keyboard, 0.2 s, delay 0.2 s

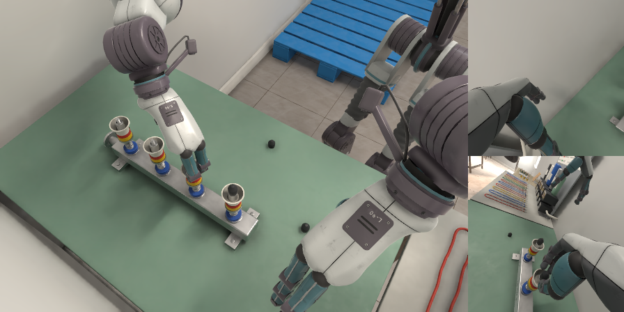R -103 604 389, -1 100 0, 47 0 -88, 23, tips 22 36 153, 33 80 154, 9 79 154. L 111 471 133, 0 100 0, 77 0 64, 119, tips 21 13 152, 30 -130 154, 6 -130 154. Base. Camera 794, -1 83 55, 100 2 0

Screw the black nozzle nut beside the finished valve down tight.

R> r1 s1 k1 q16 x9 thumb 0 2 0 index 0 -2 0 middle 0 -2 0
